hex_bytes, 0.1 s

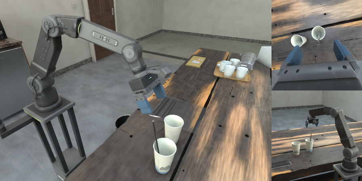R 58 332 466, 40 88 -27, -56 0 -83, 94. Camera 647, -1 52 85, 100 1 0

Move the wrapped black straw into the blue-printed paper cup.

done
